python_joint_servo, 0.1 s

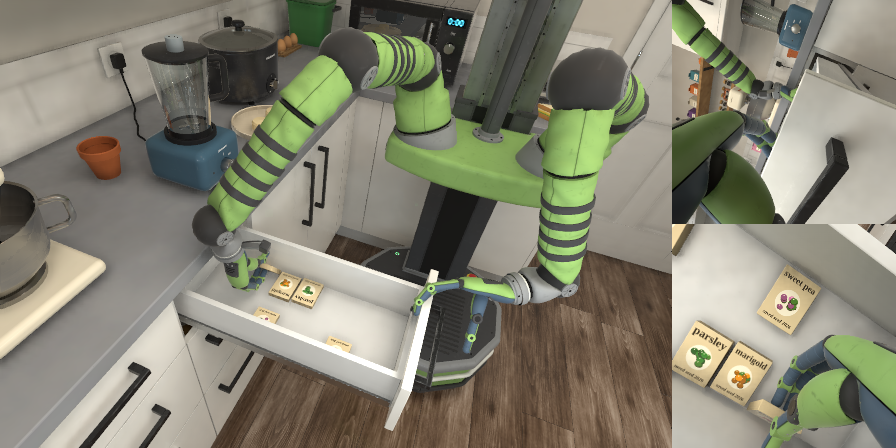R joints 0 68 -41 74 16 57 -29, 541 -439 68, -83 0 -56, 56 0 -83, 31, tips 15 19 147, 24 65 144, 6 65 144. L joints -34 76 -39 121 -42 -92 -26, 573 -1 101, 64 -37 -68, 2 89 -46, 118, tips 15 28 141, 23 -110 144, 6 -110 144. Torso joints 535. Camera 1079 -101 747, -72 -22 -65, -36 93 8
right.servo_j([0.005, 1.193, -0.723, 1.292, 0.271, 0.998, -0.506])
right.gripper.move(0.031)
right.move_thumb(0.015, 0.019, 0.147)
right.move_index(0.024, 0.065, 0.144)
right.move_middle(0.006, 0.065, 0.144)
left.servo_j([-0.593, 1.333, -0.675, 2.119, -0.728, -1.598, -0.453])
left.gripper.move(0.118)
left.move_thumb(0.015, 0.028, 0.141)
left.move_index(0.023, -0.110, 0.144)
left.move_middle(0.006, -0.110, 0.144)
torso.move(0.535)

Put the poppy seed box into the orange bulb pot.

right.servo_j([0.005, 1.057, -0.662, 1.534, 0.329, 0.670, -0.609])
right.gripper.move(0.033)
right.move_thumb(0.015, 0.017, 0.147)
right.move_index(0.024, 0.064, 0.144)
left.move_thumb(0.015, 0.027, 0.141)
left.move_index(0.023, -0.109, 0.144)
